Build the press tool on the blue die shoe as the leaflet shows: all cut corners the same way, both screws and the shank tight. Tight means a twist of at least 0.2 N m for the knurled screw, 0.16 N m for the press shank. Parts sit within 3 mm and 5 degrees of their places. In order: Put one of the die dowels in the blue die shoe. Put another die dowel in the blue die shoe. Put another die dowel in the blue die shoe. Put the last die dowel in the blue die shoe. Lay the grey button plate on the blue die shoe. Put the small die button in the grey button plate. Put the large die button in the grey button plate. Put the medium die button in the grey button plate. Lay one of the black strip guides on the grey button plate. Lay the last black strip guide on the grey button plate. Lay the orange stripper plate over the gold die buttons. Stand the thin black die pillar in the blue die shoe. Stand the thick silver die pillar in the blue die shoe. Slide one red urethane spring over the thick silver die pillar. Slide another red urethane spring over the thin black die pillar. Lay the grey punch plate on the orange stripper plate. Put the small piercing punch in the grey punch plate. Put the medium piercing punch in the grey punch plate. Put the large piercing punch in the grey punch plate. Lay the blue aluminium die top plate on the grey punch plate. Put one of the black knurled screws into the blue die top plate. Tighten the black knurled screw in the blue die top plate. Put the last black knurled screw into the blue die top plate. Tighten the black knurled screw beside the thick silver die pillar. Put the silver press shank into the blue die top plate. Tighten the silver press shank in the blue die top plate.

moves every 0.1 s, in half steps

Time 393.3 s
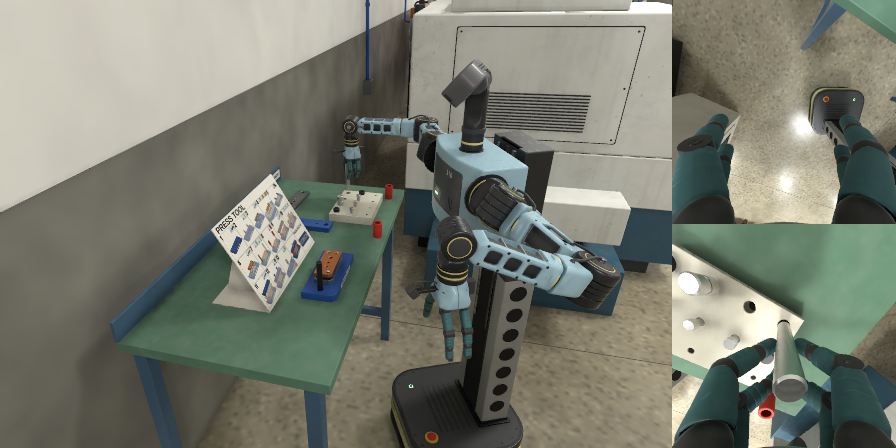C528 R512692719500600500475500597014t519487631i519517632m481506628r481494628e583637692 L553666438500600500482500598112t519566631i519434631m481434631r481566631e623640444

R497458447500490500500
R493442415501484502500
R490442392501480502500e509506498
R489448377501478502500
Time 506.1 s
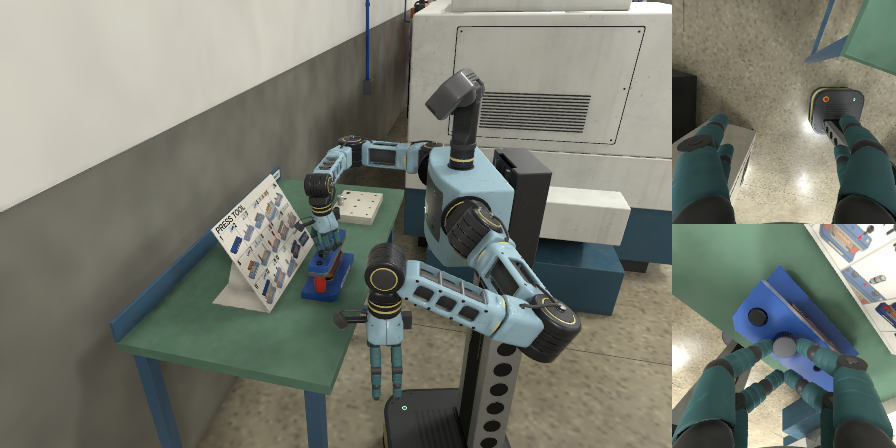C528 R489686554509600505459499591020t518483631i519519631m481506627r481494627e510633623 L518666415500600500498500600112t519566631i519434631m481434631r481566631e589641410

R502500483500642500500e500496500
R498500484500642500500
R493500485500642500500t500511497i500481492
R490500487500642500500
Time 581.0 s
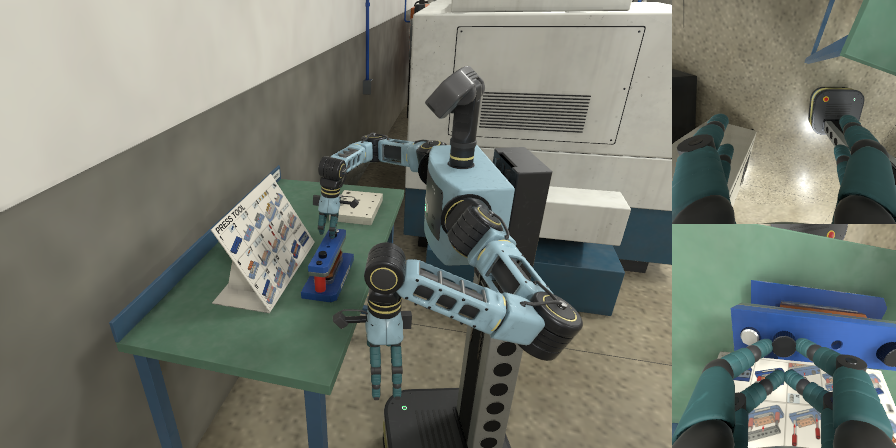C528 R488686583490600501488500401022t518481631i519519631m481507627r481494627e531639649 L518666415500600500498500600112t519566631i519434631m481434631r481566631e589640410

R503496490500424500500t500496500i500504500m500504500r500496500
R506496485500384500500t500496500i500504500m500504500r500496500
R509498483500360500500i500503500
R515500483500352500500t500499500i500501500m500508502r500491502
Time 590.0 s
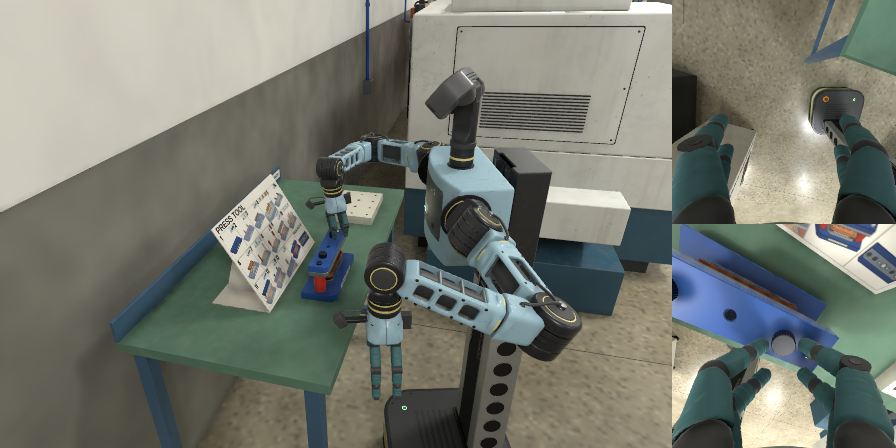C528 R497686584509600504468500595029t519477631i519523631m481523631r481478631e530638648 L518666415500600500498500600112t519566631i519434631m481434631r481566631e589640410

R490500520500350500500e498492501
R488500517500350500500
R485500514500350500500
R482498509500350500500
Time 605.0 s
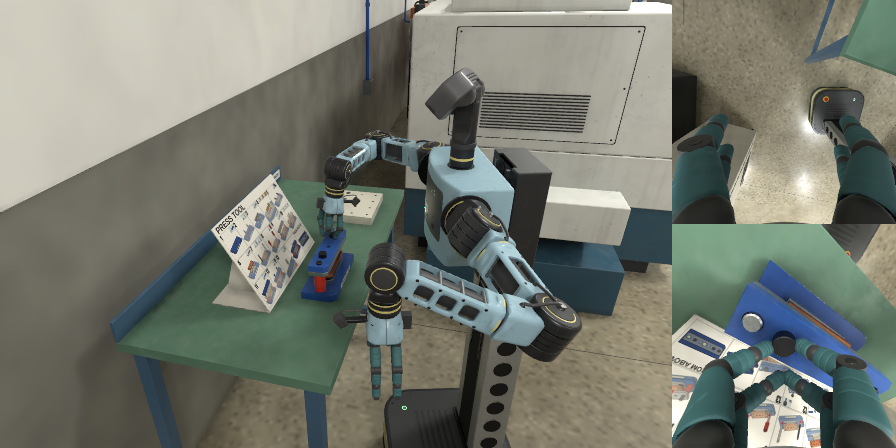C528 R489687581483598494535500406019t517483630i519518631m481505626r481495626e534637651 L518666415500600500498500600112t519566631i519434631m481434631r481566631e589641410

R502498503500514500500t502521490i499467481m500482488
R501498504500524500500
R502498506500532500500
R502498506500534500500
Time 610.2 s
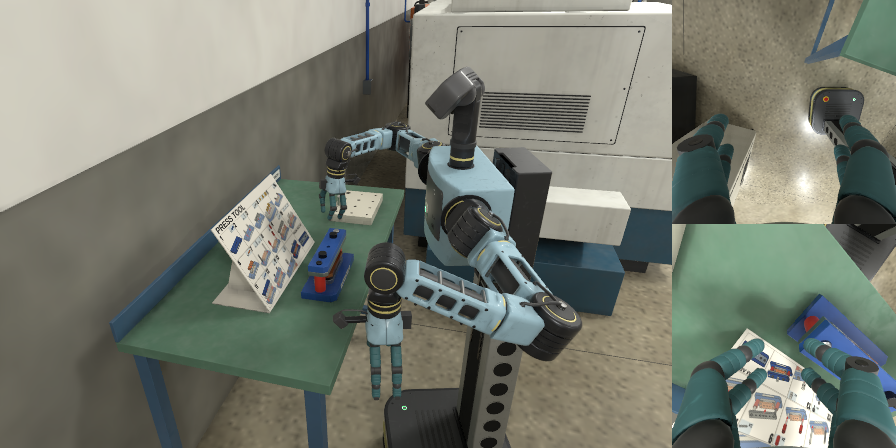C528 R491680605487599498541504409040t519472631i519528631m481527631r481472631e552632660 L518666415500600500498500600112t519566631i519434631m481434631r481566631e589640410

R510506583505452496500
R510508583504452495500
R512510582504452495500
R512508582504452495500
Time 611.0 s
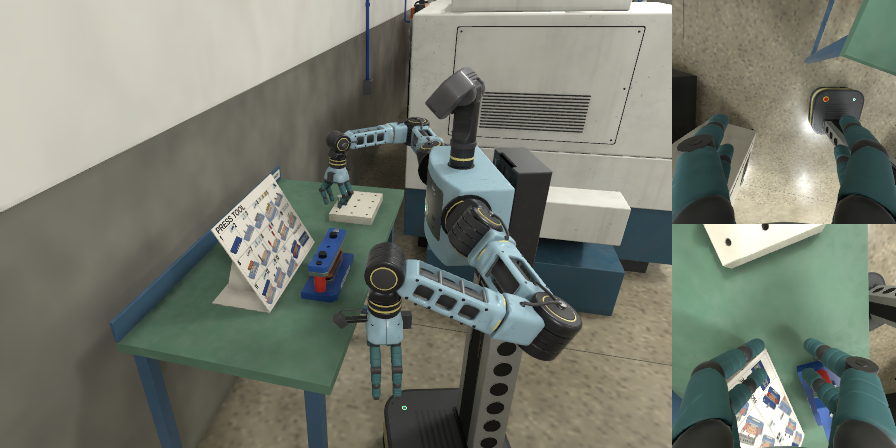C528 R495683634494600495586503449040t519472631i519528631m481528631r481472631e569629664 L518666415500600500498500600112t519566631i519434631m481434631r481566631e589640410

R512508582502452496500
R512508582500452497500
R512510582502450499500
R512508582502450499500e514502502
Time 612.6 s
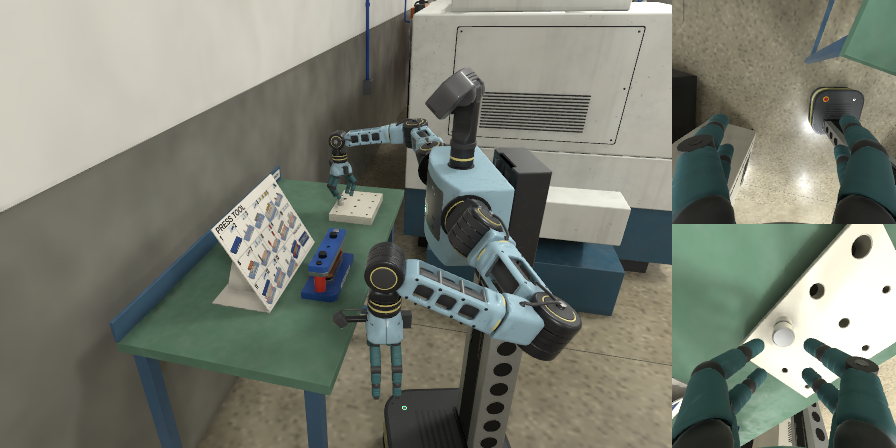C528 R501699684506599490588500548040t519472631i519528631m481528631r481472631e570631664 L518666415500600500498500600112t519566631i519434631m481434631r481566631e589640410

R504534505501496502500
hold
R503502498
hold
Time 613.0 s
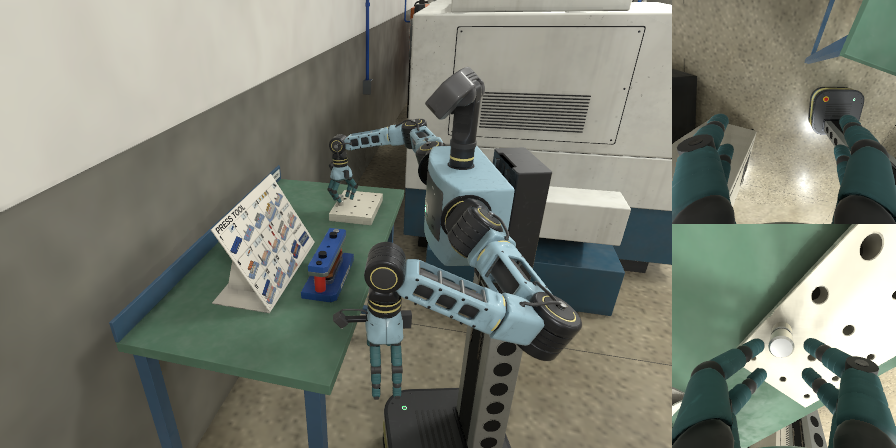C528 R502702684505599491587500549040t519472631i519528631m481528631r481472631e569631664 L518666415500600500498500600112t519566631i519434631m481434631r481566631e589640410

hold
hold
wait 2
R500500497
hold
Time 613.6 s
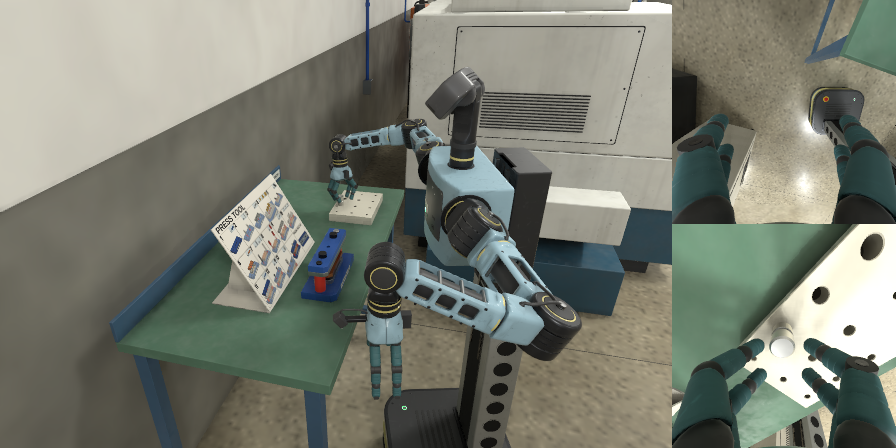C528 R501702684505599491587500549040t519472631i519528631m481528631r481472631e569631664 L518666415500600500498500600112t519566631i519434631m481434631r481566631e589640410

hold
hold
Rt500505500i500494500m500494500r500506500
Rt500511500i500488500m500488500r500512500
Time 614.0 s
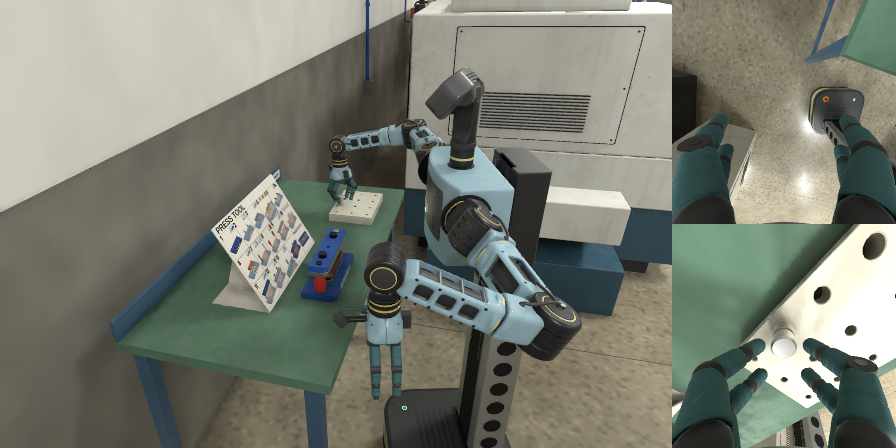C528 R501703684505599491587500549035t519475631i519526631m481526631r481475631e569631664 L518666415500600500498500600112t519566631i519434631m481434631r481566631e589640410

Rt500511500i500488500
Rt500506499i500491498m500491498r500509498
Rt500514495i500479491m500479491r500521491
Rt500522489i500467481m500469482r500531482
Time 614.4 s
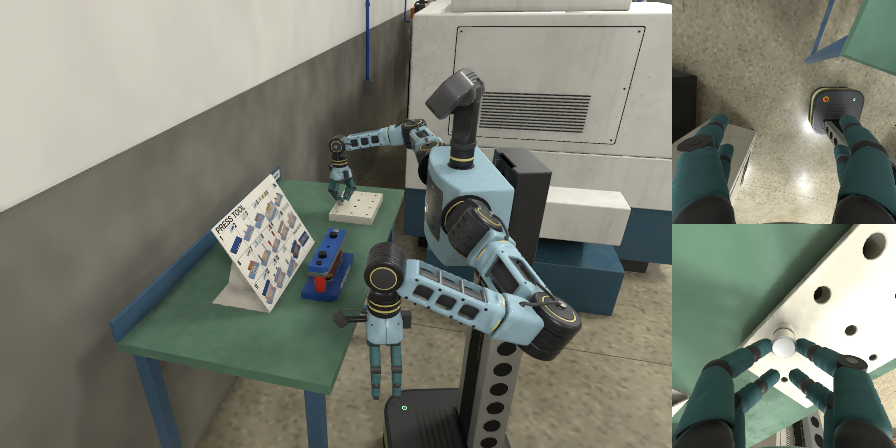C528 R501703684505599491587500549020t519482630i519518631m481508627r481492627e569631664 L518666415500600500498500600112t519566631i519434631m481434631r481566631e589640410

Rt500522489i500467481
R502490499t500523490i500466482m500480489r500520489
R502480499t500521491i500467483m500482490r500518490
R500470500
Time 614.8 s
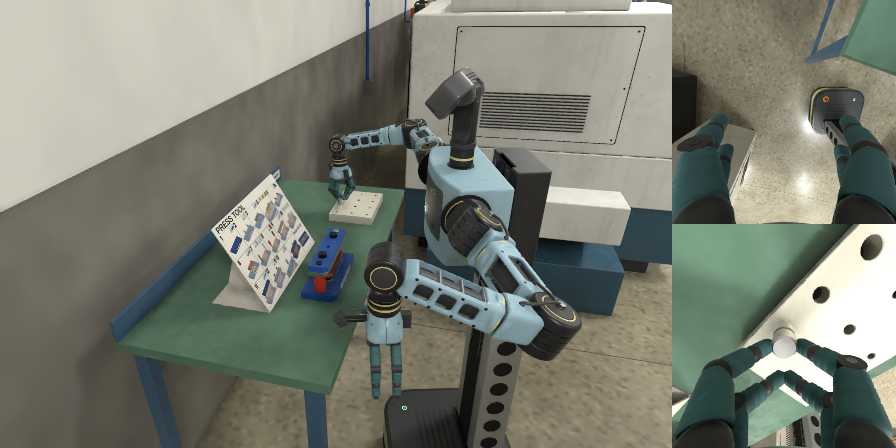C528 R501701684505599491587500549019t519483630i519518631m481505626r481495626e569631664 L518666415500600500498500600112t519566631i519434631m481434631r481566631e589640410

R502466499t500520492i500468484m500483490r500517490
R502472499t500519492i500469484m500484491r500516491
Ri500470485m500485491r500515491
Rt500518493i500471486m500486492r500514492
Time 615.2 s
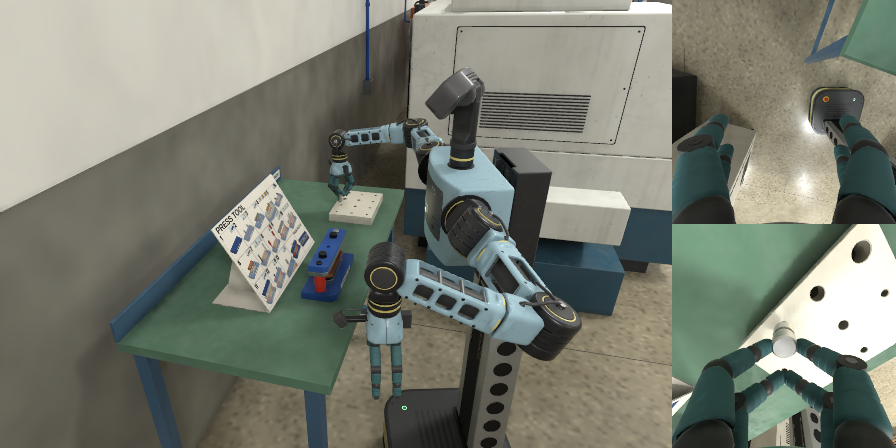C528 R501697684505599491587500549019t519483630i519518631m481505626r481495626e570631664 L518666415500600500498500600112t519566631i519434631m481434631r481566631e589640410

Rt500517493i500472487m500486493r500514493
Ri500473487m500487493r500513493
hold
R502488489501496502500t500516494i500474488m500488494r500512494
R500472467501486502500
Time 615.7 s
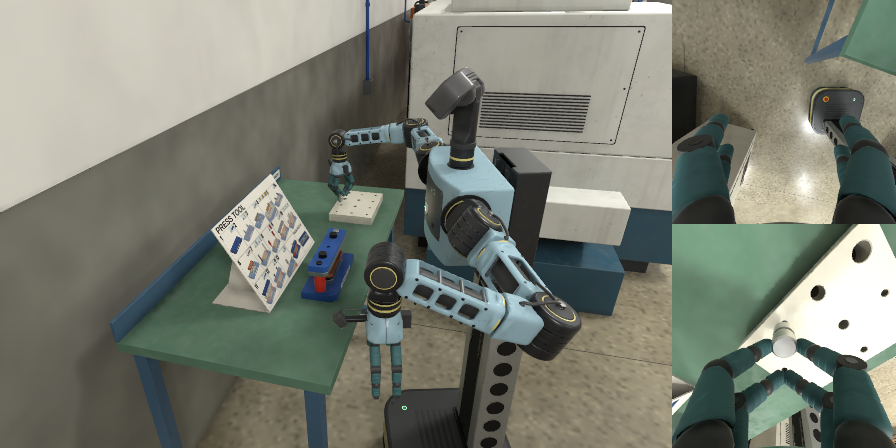C528 R501697683505599491587500550019t519483630i519518631m481506627r481495627e570631664 L518666415500600500498500600112t519566631i519434631m481434631r481566631e589640410

R499460443502474503500
R497458420502462503500
R496462405502456503500t500515494i500475489m500489494r500511494
R494466396501452502500
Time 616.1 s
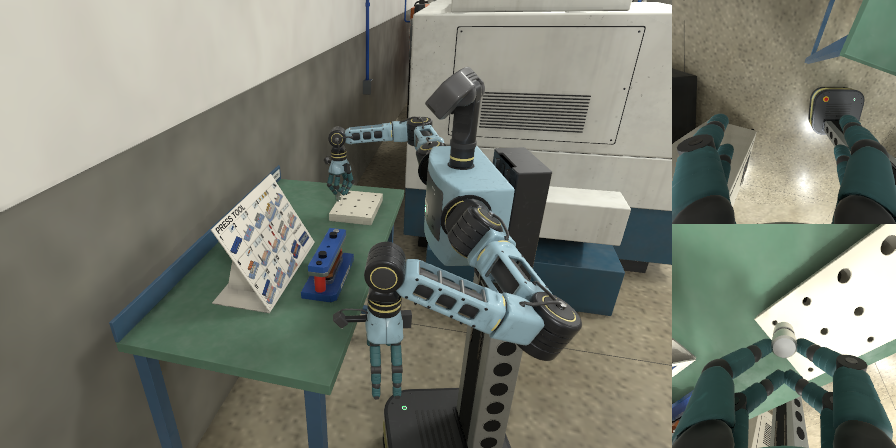C528 R500690670505600494574500567019t519483630i519518631m481506627r481495627e573629664 L518666415500600500498500600112t519566631i519434631m481434631r481566631e589640410

R494468394501452502500i500476489r500510494
R496468395500450503500
R496468395500450503500
R496468395501450502500
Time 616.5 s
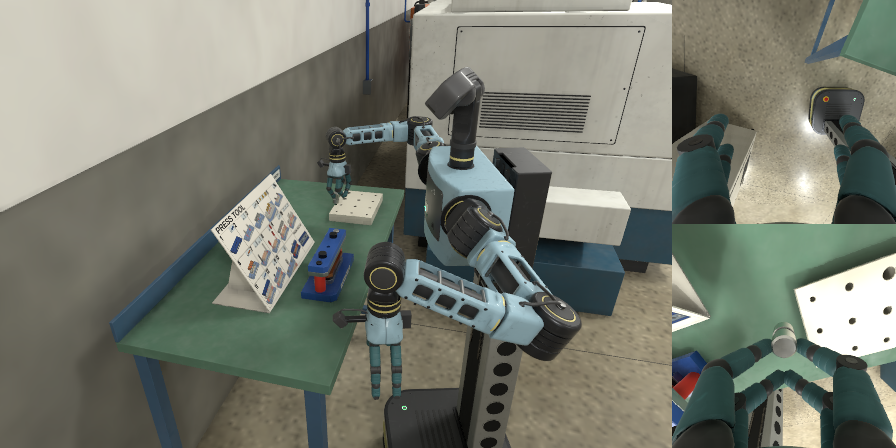C528 R499685653505600497553500585019t519483630i519518631m481506627r481495627e573629664 L518666415500600500498500600112t519566631i519434631m481434631r481566631e589640410

R494468396500452500500
R494470396500452500500
R493470395500450500500
R494470394500450500500
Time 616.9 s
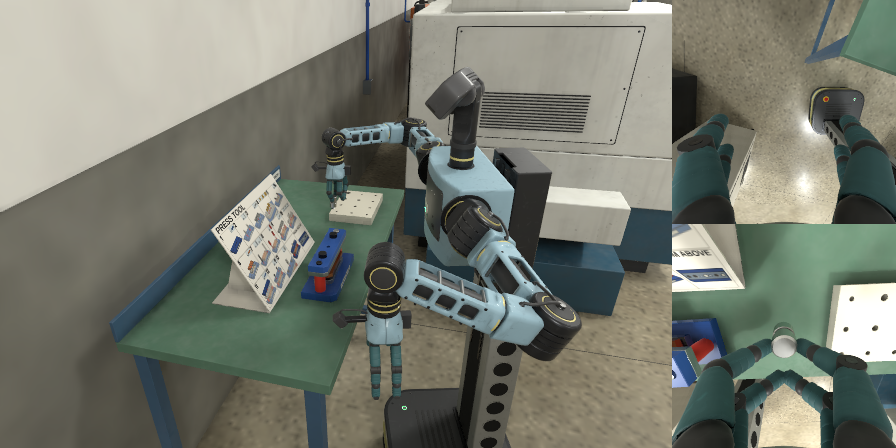C528 R497680635505600499526499596019t519483630i519518631m481506627r481495627e567630663 L518666415500600500498500600112t519566631i519434631m481434631r481566631e589640410

R496468395500450500500
R497468397500452500500e436506489
R495468398500452500500e429502483 Le500494500
R494470396502452499500e421500479
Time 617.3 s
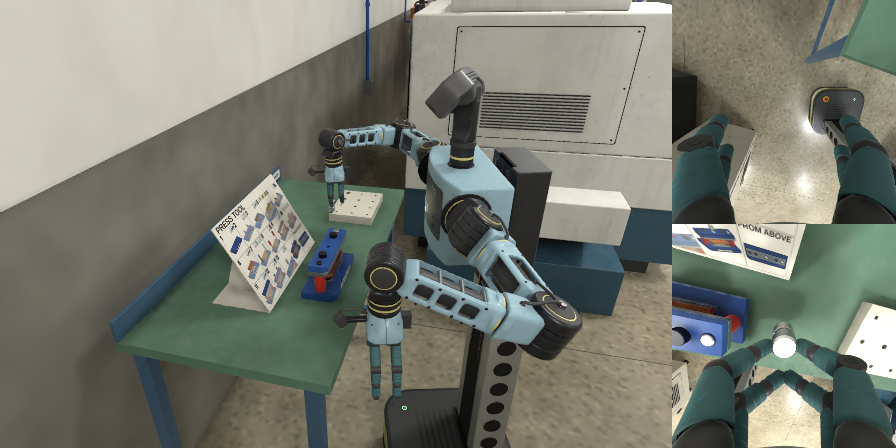C528 R496675618505600501498499600019t519483630i519518631m481506627r481495627e556631662 L518666415500600500498500600112t519566631i519434631m481434631r481566631e589640410

R494470396502452499500e417502473
R494470396502452499500e412498467
R497470397502452499500i500475488r500511494
R497472397500452497500
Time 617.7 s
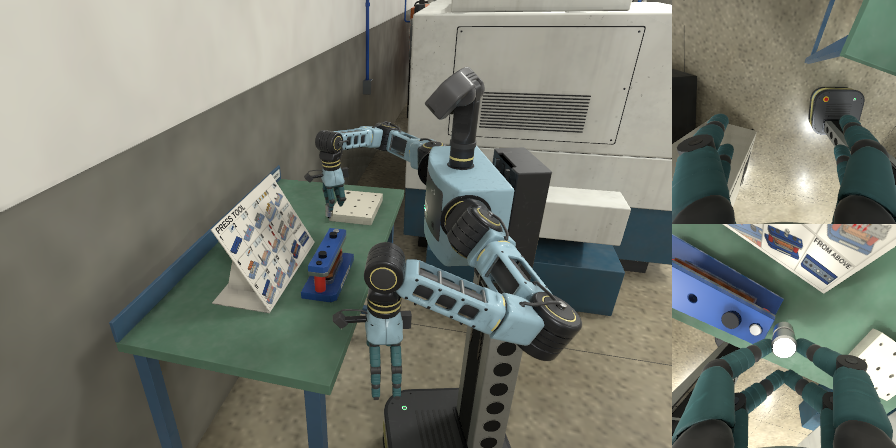C528 R495670601505600505471497596019t519483630i519518631m481506627r481495627e542631656 L518666415500600500498500600112t519566631i519434631m481434631r481566631e589640410

R497478397500452497500
R495486398500452497500
R495496398499452498500e424484437 Le500502500
R495506398500452497500e430480435
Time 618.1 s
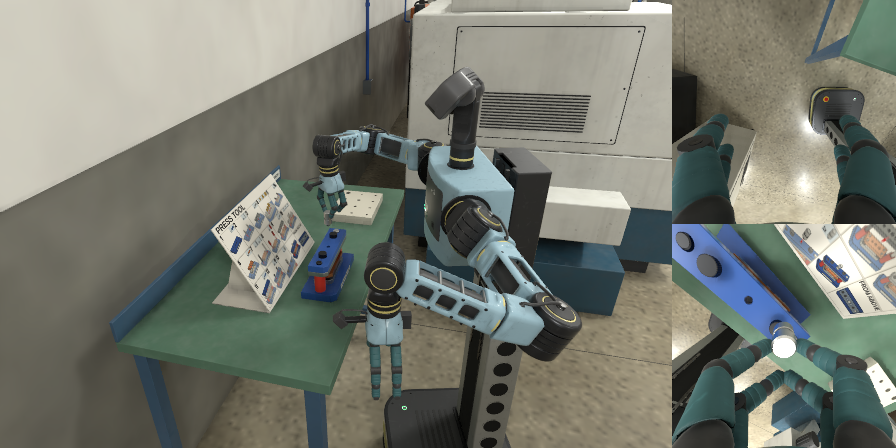C528 R493668585506600507448497585019t519483630i519518631m481506627r481495627e527631646 L518666415500600500498500600112t519566631i519434631m481434631r481566631e589640410

R497520407500456497500e441470436
R497540424499464498500e456484448
R498544448499474498500e472502466
R501530474e485504481
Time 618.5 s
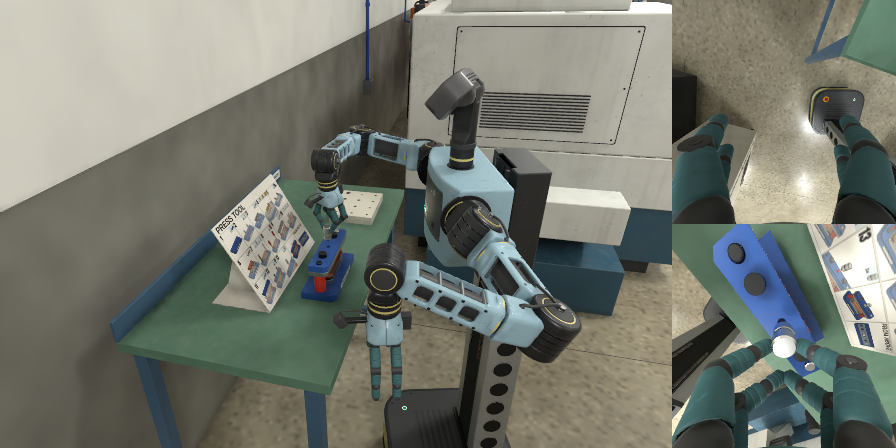C528 R492674571506599509429498570019t519483630i519518631m481506627r481495627e518627637 L518666414500600500498500600112t519566631i519434631m481434631r481566631e589641410

R502514493e494508492
Re500502500
hold
R501500502
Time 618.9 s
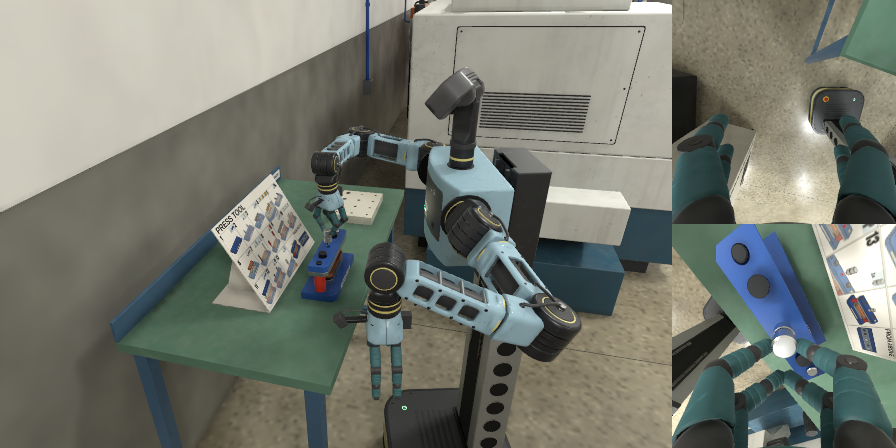C528 R492676570506599509428498570019t519483630i519518631m481506627r481495627e518628636 L518666415500600500498500600112t519566631i519434631m481434631r481566631e589641410

R501500502498500501500
hold
R502502503
R502506503
R502512503
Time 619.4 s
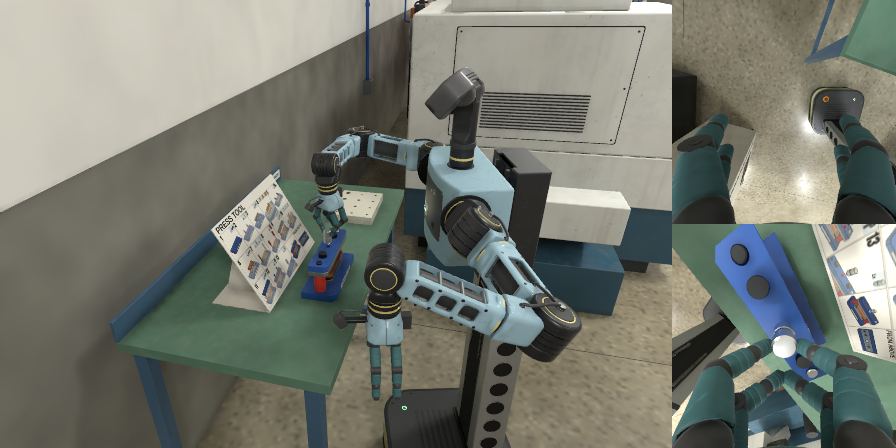C528 R492676570506600508428498570019t519483630i519518631m481506627r481495627e518629636 L518666415500600500498500600112t519566631i519434631m481434631r481566631e589641410

R502518503
R502516503
R501510502
hold
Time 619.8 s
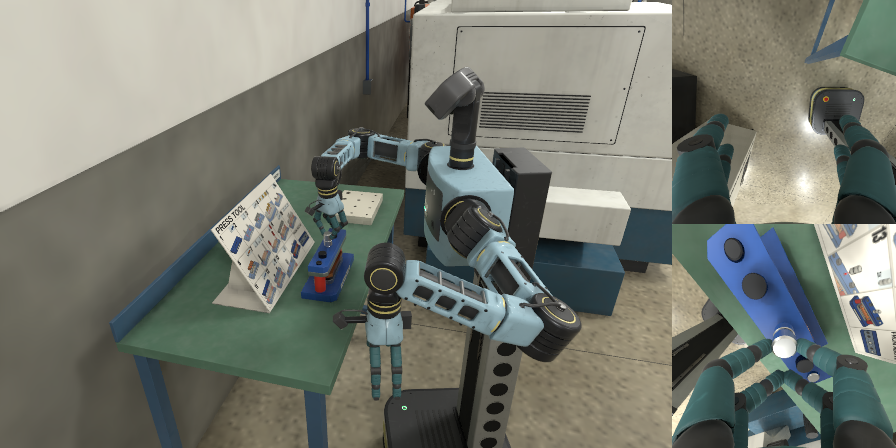C528 R492679571506599508428498570019t519483630i519518631m481506627r481495627e518630637 L518666415500600500498500600112t519566631i519434631m481434631r481566631e589641410

hold
hold
R505498494500548500500
R509498486500598500500
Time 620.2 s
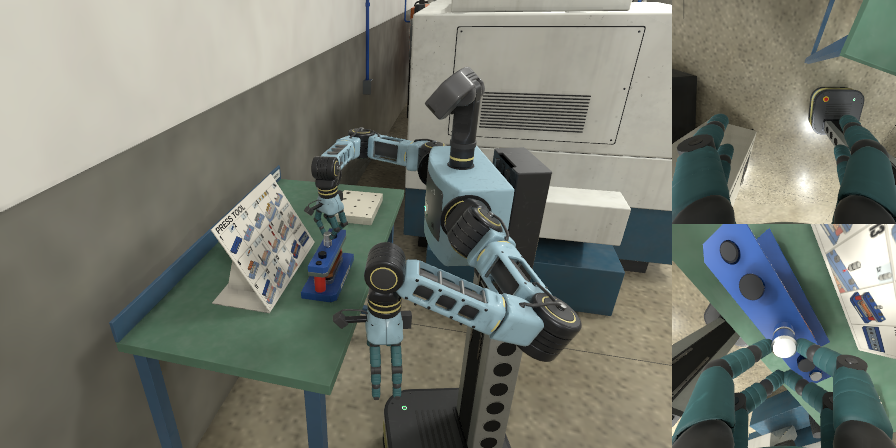C528 R493679570507599507437498578019t519483630i519518631m481506627r481495627e518630636 L518666415500600500498500600112t519566631i519434631m481434631r481566631e589641410

R510500480501636502500
R506500478500650503500e500500500
R502500476498652501500e501498502
R496498478498652501500e502494503
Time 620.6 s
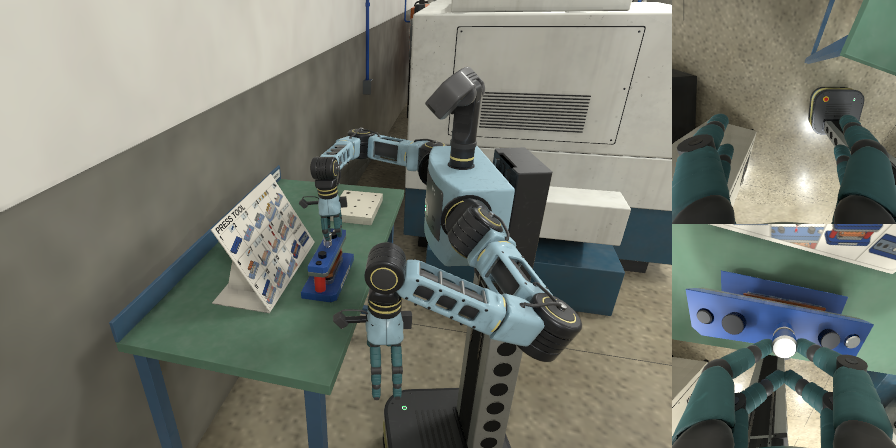C528 R494679566509600500517498599019t519483630i519518631m481506627r481495627e518630636 L519666415500600500498500600112t519566631i519434631m481434631r481566631e589641410

R493498480499652498500e502494503
R487498483500652500500
R485498487500652500500
R481498492498652501500
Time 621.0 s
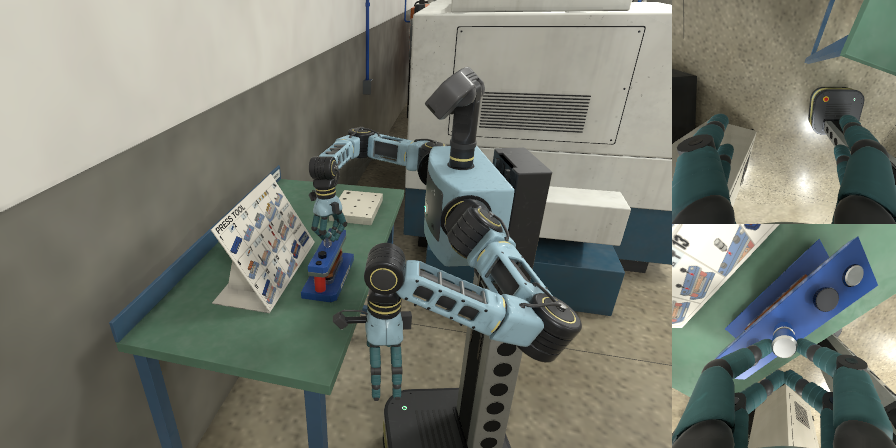C528 R491679563507600494581498559019t519483630i519518631m481506627r481495627e518629636 L518666415500600500498500600112t519566631i519434631m481434631r481566631e589641410

R480498497498652501500
R478498501498652501500
R479500506500650500500e505488506
R483500511500650500500
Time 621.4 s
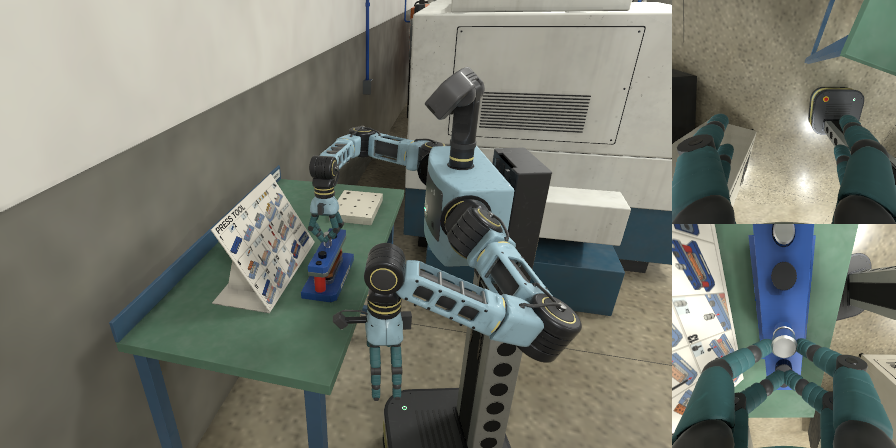C528 R487679562498600490594498465019t519483630i519518631m481506627r481495627e519629638 L518666415500600500498500600112t519566631i519434631m481434631r481566631e589641410

R484498515500650500500
R487498520500652500500
R491498522500652500500i500474488m500488494r500512494
R497498522498644501500
